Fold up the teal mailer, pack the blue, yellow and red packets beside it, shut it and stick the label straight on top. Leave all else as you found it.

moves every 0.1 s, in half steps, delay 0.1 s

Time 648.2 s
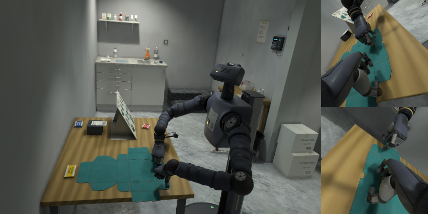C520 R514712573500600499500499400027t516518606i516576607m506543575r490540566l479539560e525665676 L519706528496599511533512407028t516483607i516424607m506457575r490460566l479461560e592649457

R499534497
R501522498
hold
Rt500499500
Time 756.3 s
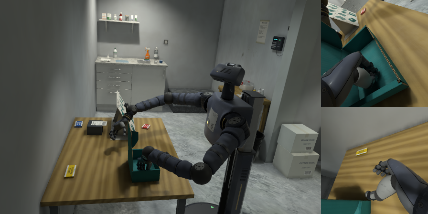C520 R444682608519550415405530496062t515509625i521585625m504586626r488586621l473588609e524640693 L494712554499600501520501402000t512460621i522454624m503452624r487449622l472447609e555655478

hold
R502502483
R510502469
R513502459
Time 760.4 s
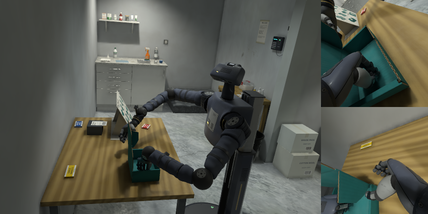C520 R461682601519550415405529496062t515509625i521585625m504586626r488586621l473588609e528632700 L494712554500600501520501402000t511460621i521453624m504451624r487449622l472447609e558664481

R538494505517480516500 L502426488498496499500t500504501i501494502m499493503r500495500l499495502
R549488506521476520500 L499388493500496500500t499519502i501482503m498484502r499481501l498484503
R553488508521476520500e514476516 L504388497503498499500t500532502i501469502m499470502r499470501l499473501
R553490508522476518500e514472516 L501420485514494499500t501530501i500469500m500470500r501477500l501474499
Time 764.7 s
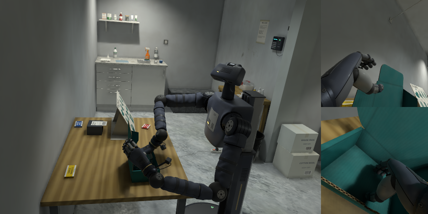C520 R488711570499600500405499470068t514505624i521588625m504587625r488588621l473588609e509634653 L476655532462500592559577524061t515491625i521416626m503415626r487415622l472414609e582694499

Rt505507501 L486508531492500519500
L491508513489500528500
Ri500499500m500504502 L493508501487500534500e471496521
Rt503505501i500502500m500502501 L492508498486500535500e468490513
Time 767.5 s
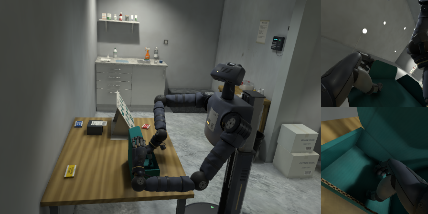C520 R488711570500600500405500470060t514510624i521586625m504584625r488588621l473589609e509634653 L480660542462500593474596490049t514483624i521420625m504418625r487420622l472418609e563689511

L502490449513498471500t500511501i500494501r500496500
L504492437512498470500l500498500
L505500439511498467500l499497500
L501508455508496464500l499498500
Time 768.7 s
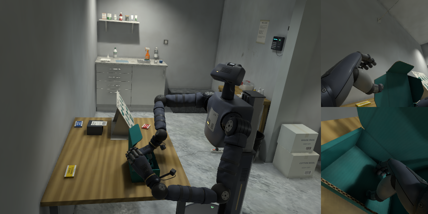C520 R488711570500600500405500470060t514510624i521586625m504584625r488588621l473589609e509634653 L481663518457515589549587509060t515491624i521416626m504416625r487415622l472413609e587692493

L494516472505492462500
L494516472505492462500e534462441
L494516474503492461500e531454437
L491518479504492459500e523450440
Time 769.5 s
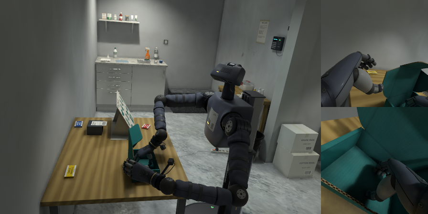C520 R488711570500600500405500470060t514510624i521586625m504584625r488588621l473589609e509634653 L479670510461534586586546522060t515491624i521416626m504416625r487415622l472413609e596675471

L472524501505492462500
L472524501506492460500
L471524498506492460500
L471522498503490461500
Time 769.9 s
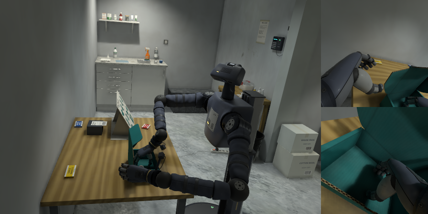C520 R488711570500600500405500470060t514510624i521586625m504584625r488588621l473589609e509634653 L474675510467541585594519528060t515491624i521416626m504416625r487415622l472413609e591661462

L472524501504490459500
L471524498506490460500
L471526498506492460500
L470524500504492459500
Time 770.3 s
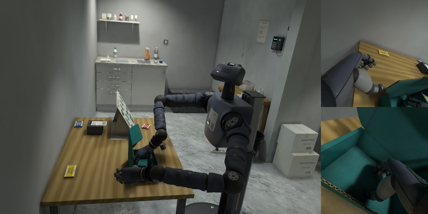C520 R488711570500600500405500470060t514510624i521586625m504584625r488588621l473589609e509634653 L469679510474547584593491534060t515491624i521416626m504416625r487415622l472413609e582651460

L475518500503494470500
L486510501501496485500
hold
hold
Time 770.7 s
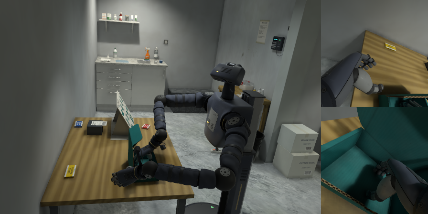C520 R488711570500600500405500470060t514510624i521586625m504584625r488588621l473589609e509634653 L465682510480550584588471538060t515491624i521416626m504416625r487415622l472413609e575649462

L496504498
L496504507500502500500e496496500
L497504523e493494501
L496504537500502500500
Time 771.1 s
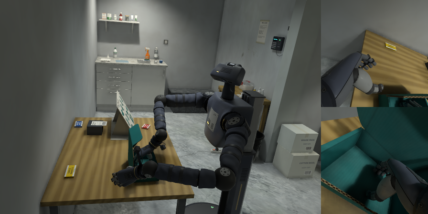C520 R488711570500600500405500470060t514510624i521586625m504584625r488588621l473589609e509634653 L465683511481550584588471537060t515491624i521416626m504416625r487415622l472413609e575649462

L496504541
L511504535
L540504528
L559504529
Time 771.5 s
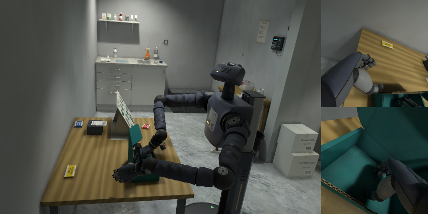C520 R488711570500600500405500470060t514510624i521586625m504584625r488588621l473589609e509634653 L466683518481550585588471537060t515491625i521416626m504416625r487415622l472413609e574649463

L557502542
L539502559501502498500
L516504572t501505500
L493504578t502507500
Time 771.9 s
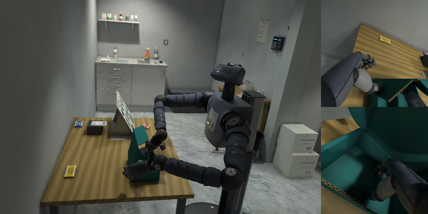C520 R488711570500600500405500470060t514510624i521586625m504584625r488588621l473589609e509634653 L478683526481550585588471537055t513486624i521416626m504415625r487415622l472413609e581647459

L469502574
L447502560t503506500e438518535
L431502540
L434502522
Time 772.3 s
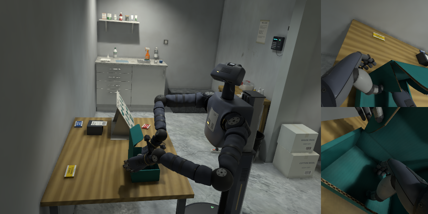C520 R488711570500600500405500470060t514510624i521586625m504584625r488588621l473589609e509634653 L474683541482550585589470536062t514493624i521416626m504415625r487415622l472413609e571651465

L449504507t503499500
L470504497t503498500
L486502497t503497500
L512502495t502495501
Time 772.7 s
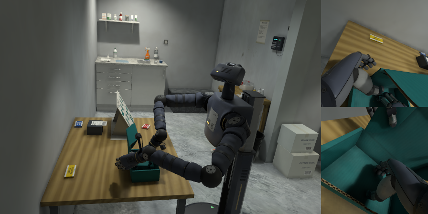C520 R488711570500600500405500470060t514510624i521586625m504584625r488588621l473589609e509634653 L464683543483550585588470536065t515496624i521416626m504415625r487415622l472413609e563652470

L551502489
L572504468t501495501
L564504444t500496500
L539504423t500497500
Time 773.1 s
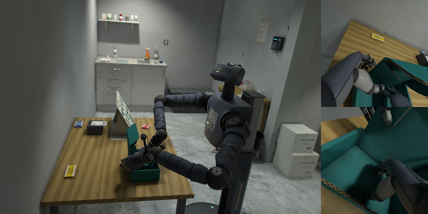C520 R488711570500600500405500470060t514510624i521586625m504584625r488588621l473589609e509634653 L473682541482550585588471536061t517492625i521416626m504415625r487415622l472413609e571651465

L513504412t499499500
L498504427t498501500
L493504462
L494504490
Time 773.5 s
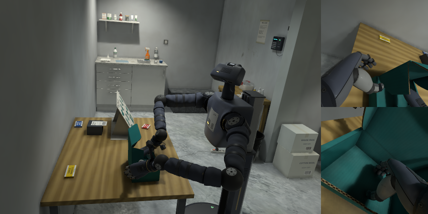C520 R488711570500600500405500470060t514510624i521586625m504584625r488588621l473589609e509634653 L478682524482550585588470536059t516490625i521416626m504415625r487415622l472413609e582646459

hold
hold
hold
hold
L496504500
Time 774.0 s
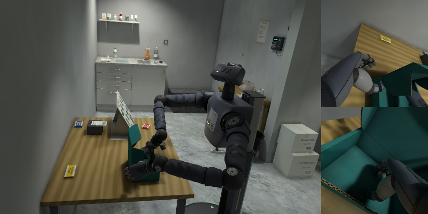C520 R488711570500600500405500470060t514510624i521586625m504584625r488588621l473589609e509634653 L478683523482550585588470536059t515490625i521416626m504415625r487415622l472413609e582646459

L496506500
hold
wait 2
R504496505t501496500m500503500
R504462505t501494500i500503500m500506500r500502500l499504499
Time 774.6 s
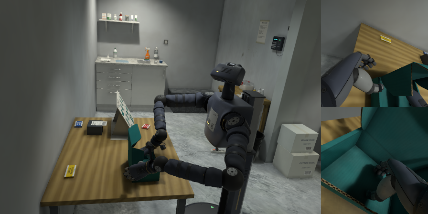C520 R488711570500600500405500470061t514510624i521587625m504585625r488588621l473589609e509634653 L478683523482550585588470536059t515490625i521416626m504415625r487415622l472413609e582647459

R498430499t500493500i500505500m500506500r500505500l499506498
R503414499t500493500i500506500m500506500e497446510
R511414501e500444509 Le501494498
R519420508500502500500t500498500e501450514
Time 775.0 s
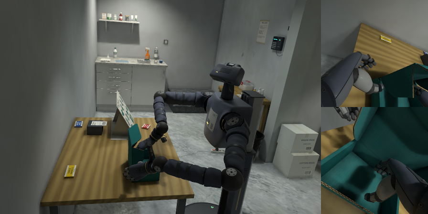C520 R489697570500600500405500470076t515502624i521592625m504592625r488593621l472594607e508627655 L478683523482550585588470536059t515490625i521416626m504415625r487415622l472413609e582647459

R536440535500508500500e506464528
R551462566500516500500e509478550
R546478592500520500500e516486568
R528484605500520500500e524488583
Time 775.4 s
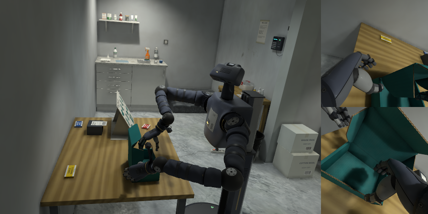C520 R497686579499600500403499477078t515501624i521593625m504593625r488593621l472594607e509619662 L478683523482550585588470536059t515490625i521416626m504415625r487415622l472413609e582646459

R515490612501520498500e532488594 L502500501
R508494613501520498500
R501496614501520498500
R497498612501520498500
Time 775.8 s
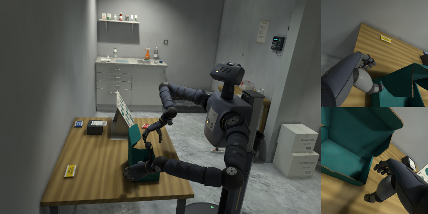C520 R500683603500600500400500492078t515501624i521593625m504593625r488593621l472594607e516617681 L478683523482550585588470536059t515490625i521416626m504415625r487415622l472413609e582645459

R494500613500520500500e567500595
R493500612500520500500e575498590
R491500611501520498500e580502583
R489502610503520499500
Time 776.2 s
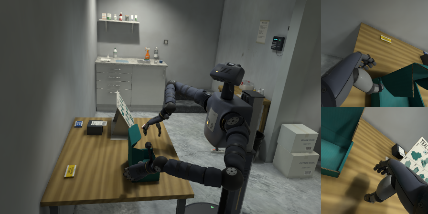C520 R498683627500600500400500507078t515501624i521593625m504593625r488593621l472594607e530617702 L478683523482550585588470536059t515490625i521416626m504415625r487415622l472413609e582646459

R488504612502520501500
R486504611500520500500
R486506611500518500500
R485506610500516500500
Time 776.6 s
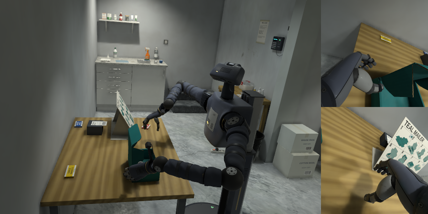C520 R496684650500600500402500521078t515501624i521593625m504593625r488593621l472594607e549620717 L478683523482550585588470536059t515490625i521416626m504415625r487415622l472413609e582646459

R483506609
R482508610
R482510610
R482512610
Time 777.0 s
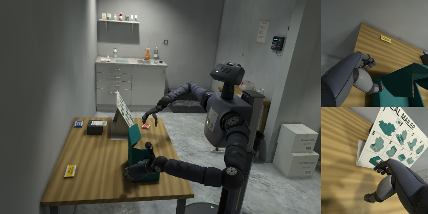C520 R492685674500600500404501527078t515501624i521593625m504593625r488593621l472594607e569623726 L478683523482550585588470536059t515490625i521416626m504415625r487415622l472413609e582646459

R481514608e559512509
R481516608502502501500e546512504
R479518607e533510502
R479524607e521504502
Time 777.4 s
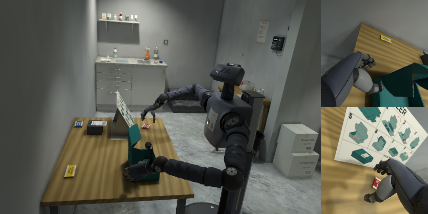C520 R488688697500600500404500527078t515501624i521593625m504593625r488593621l472594607e582626728 L478683523482550585588470536059t515490625i521416626m504415625r487415622l472413609e582646459

R480538601e509502500
R483546588
R488532552
hold
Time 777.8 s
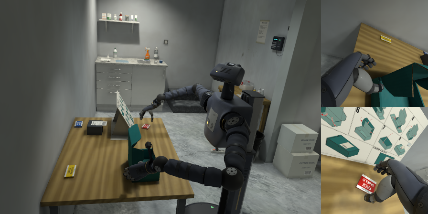C520 R484696717500600500404500527078t515501624i521593625m504593625r488593621l472594607e584626728 L478683523482550585588470536059t515490625i521416626m504415625r487415622l472413609e582646459

hold
hold
hold
hold
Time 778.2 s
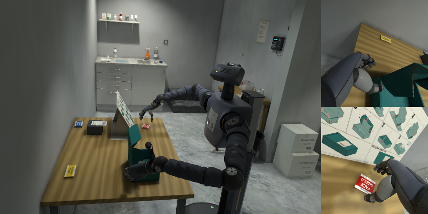C520 R484697718500600501404500527078t515501624i521593625m504593625r488593621l472594607e583626728 L478683523482550585588470536059t515490625i521416626m504415625r487415622l472413609e582646459

R502500501
R502498501
hold
hold
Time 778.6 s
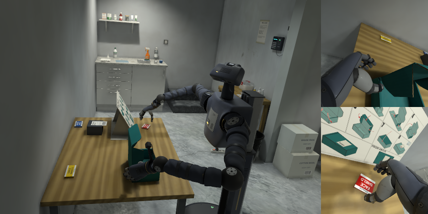C520 R484697718500600501404500527078t515501624i521593625m504593625r488593621l472594607e583626728 L478683523482550585588470536059t515490625i521416626m504415625r487415622l472413609e582646459

hold
R497538505500498500500t500503500i500498500m500499500r500498500l500498501
R495574509t500510501i500495501m500497501
R496576507498498499500t500504500i500497500m500498500
R499554502t500499500i500499500
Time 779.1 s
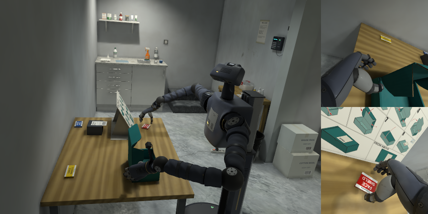C520 R483704719500600501404500526073t515504625i521591625m504592625r488592621l472593608e580626728 L478683523482550585588470536059t515490625i521416626m504415625r487415622l472413609e582646459

R503528499
R503508499
hold
hold
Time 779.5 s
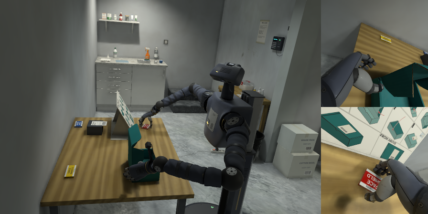C520 R483712719500600500403500526072t515503625i521590625m504591625r488591621l472592608e577626727 L478683523482550585588470536059t515490625i521416626m504415625r487415622l472413609e582646459

Rt500503500i500496500m500496500r500495500l500496501
Rt500504500i500495500m500495500r500494500l500495501
Rt500504500i500495500m500495500r500494500l500494501
Rt500504500i500495500m500495500r500494500l500495500
Rt500504500i500495500m500495500r500495500l500495500
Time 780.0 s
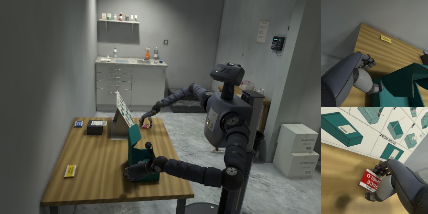C520 R483711719500600500403500526065t515506625i521586625m504587625r488586621l472587609e577626727 L478683523482550585588470536059t515490625i521416626m504415625r487415622l472413609e582646459

Rt500504500i500495500m500495500r500495500l500496500
Rt500504500i500495500m500495500r500495500l500495500
Rt500504500i500495500m500495500r500495500l500495500
Rt500504500i500495500m500495500r500495500l500496500
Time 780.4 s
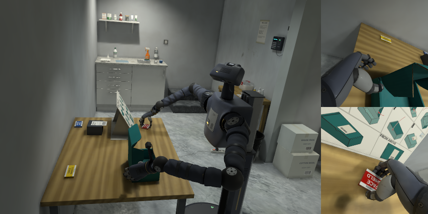C520 R483711719500600500403500526055t515510625i521580625m504581625r488580621l472581609e577626727 L478683523482550585588470536059t515490625i521416626m504415625r487415622l472413609e582646459

Rt500499500i501500500m500495500r500500501l500495500
Rt500501500i500499500m500501500l500497500
Rt500506500i500498500m500501500r500499500
Rt500512499i500495499m500499499
Rt501513499i500494499m500497499
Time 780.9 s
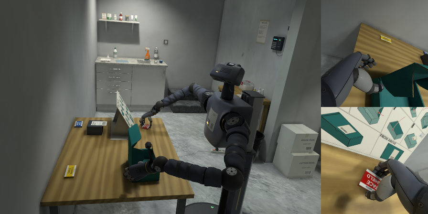C520 R483711719500600500403500526053t515510625i521578626m504578625r488578622l473575609e577626727 L478683523482550585588470536059t515490625i521416626m504415625r487415622l472413609e582646459

Ri500493499
Rt500512499i500492499m500496500r500498500l500498500
R500498500
R500486500
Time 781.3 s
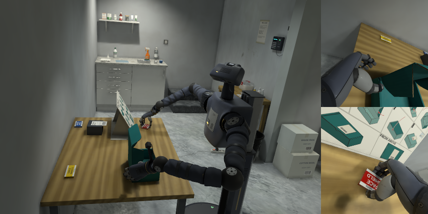C520 R483711719500600500403500526051t515512625i521577625m504578625r488577622l473575609e577626727 L478683523482550585588470536059t515490625i521416626m504415625r487415622l472413609e582646459

R500468500
R500444500
R502432492
R508446455500496500500
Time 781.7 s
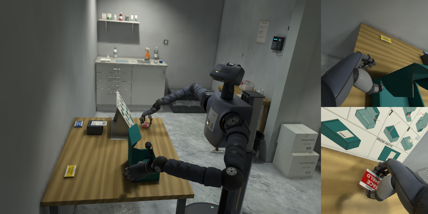C520 R483705719500600500403500526050t515512625i521577625m504577625r488577622l473573609e580626728 L478683523482550585588470536059t515490625i521416626m504415625r487415622l472413609e582646459

R517470412500492500500
R522482391500490500500
R522484387500490500500
R522486387500490500500
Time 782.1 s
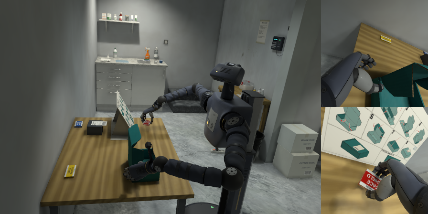C520 R486697704500600500402500522050t515512625i521577625m504577625r488577622l473573609e582625728 L478683523482550585588470536059t515490625i521416626m504415625r487415622l472413609e582646459

R521486389500490500500
R520486390498490499500
R519486388499490497500
R519486388501490498500e433490485 Le500502500
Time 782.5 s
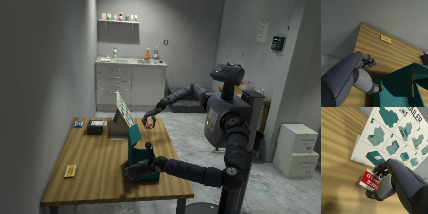C520 R491694680500600500401500515050t515512625i521577625m504577625r488577622l473573609e576625727 L478683523482550585588470536059t515490625i521416626m504415625r487415622l472413609e582646459

R517486387500488500500e423486479
R516484389500488500500e415486473
R518488390498490499500e408486460
R516488389498490499500e402484450
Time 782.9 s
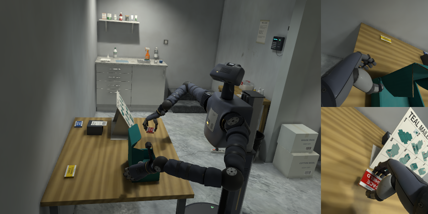C520 R495691656500600501400500506050t515512625i521577625m504577625r488577622l473573609e560623723 L478683523482550585588470536059t515490625i521416626m504415625r487415622l472413609e582646459

R515488388498490499500e399486439
R513488387500490500500e396484427
R513488387500490500500
R510490388500490500500
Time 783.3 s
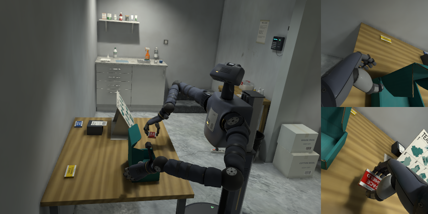C520 R498688632500600500400500499050t515512625i521577625m504577625r488577622l473573609e538619710 L478683523482550585588470536059t515490625i521416626m504415625r487415622l472413609e582646459

R508490387500490500500
R508490387500490500500e425494394
R506492387498490499500e437488389
R501492387498488499500
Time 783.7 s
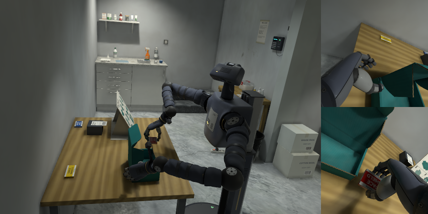C520 R500686608500600500400500492050t515512625i521577625m504577625r488577622l473573609e520618689 L478683523482550585588470536059t515490625i521416626m504415625r487415622l472413609e582646459

R497492387500488500500
R492498387500490500500
R484502390499490502500e475504398
R463510399499490502500e483506412
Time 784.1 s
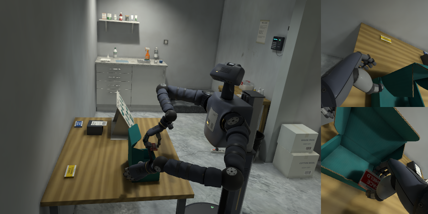C520 R499685584501600500401501484050t515512625i521577625m504577625r488577622l473573609e510618666 L478683523482550585588470536059t515490625i521416626m504415625r487415622l472413609e582646459

R449514416499490502500e491512427
R462512452
R485506485
hold
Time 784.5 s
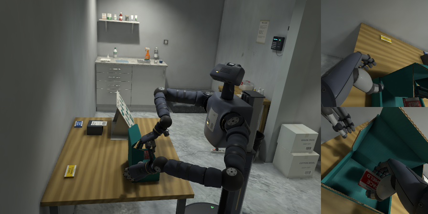C520 R492687566500600501402500478050t515512625i521577625m504577625r488577622l473573609e508620650 L478684523482550585588470536059t515490625i521416626m504415625r487415622l472413609e582646459

Rt499512498r500498499
hold
hold
R491536500
